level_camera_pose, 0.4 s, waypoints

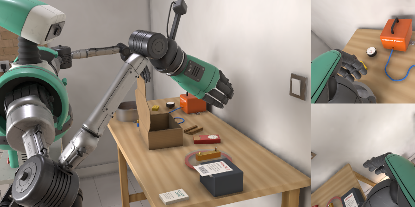R 111 203 840, 16 45 88, 87 35 -34, 96, tips 15 -12 123, 21 106 124, 4 106 125, -13 107 122, -28 104 102. L -74 439 1870, 20 98 -7, -43 2 -90, 43, tips 15 -19 124, 21 -76 125, 4 -76 125, -12 -76 122, -28 -78 109. Base. Camera 659, -1 29 96, 100 4 0
R528551460516545588587535466096t500500500i500500500m500500500r500500500l500500500 L481610718520598493457502410043t500500500i500500500m500500500r500500500l500500500 B500500500

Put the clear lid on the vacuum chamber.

L499605700537592492468505406035t500494499i500505500m500502500r500502500l500502500
